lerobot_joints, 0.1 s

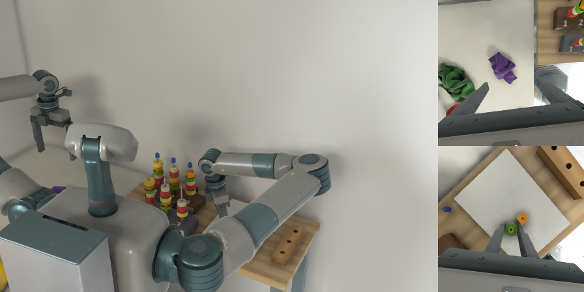R joints 98 25 -104 112 -93 86 -38, 554 -98 28, 10 -14 -98, -81 -58 0, 35. L joints -8 117 16 112 117 -86 27, 446 495 229, 0 0 -100, 0 -100 0, 128. Torso joints 610. Base. Camera -693 -616 1090, 80 35 -49, 40 -91 1
{"right_j1.pos": 98.2, "right_j2.pos": 24.6, "right_j3.pos": -103.7, "right_j4.pos": 112.1, "right_j5.pos": -93.5, "right_j6.pos": 85.6, "right_j7.pos": -38.2, "right_grip.pos": 28, "left_j1.pos": -7.8, "left_j2.pos": 116.5, "left_j3.pos": 15.6, "left_j4.pos": 112.1, "left_j5.pos": 116.8, "left_j6.pos": -86.0, "left_j7.pos": 26.7, "left_grip.pos": 100, "t1.pos": 609.6, "forward.pos": 0.0, "left.pos": 0.0, "turn_left.pos": 0.0}

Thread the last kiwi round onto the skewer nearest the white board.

{"right_j1.pos": 99.6, "right_j2.pos": 24.7, "right_j3.pos": -102.7, "right_j4.pos": 112.2, "right_j5.pos": -91.7, "right_j6.pos": 86.6, "right_j7.pos": -38.5, "right_grip.pos": 26, "left_j1.pos": -7.8, "left_j2.pos": 116.5, "left_j3.pos": 15.6, "left_j4.pos": 112.2, "left_j5.pos": 116.8, "left_j6.pos": -86.0, "left_j7.pos": 26.7, "left_grip.pos": 100, "t1.pos": 609.8, "forward.pos": 0.0, "left.pos": 0.1, "turn_left.pos": 0.0}
